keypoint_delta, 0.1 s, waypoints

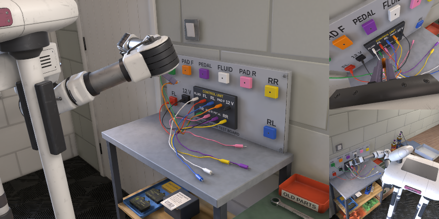R 5 339 1261, 68 71 19, 27 0 -96, 11. Camera 572, -2 34 94, 100 7 0

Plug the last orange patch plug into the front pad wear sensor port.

R480494543484500524487500548
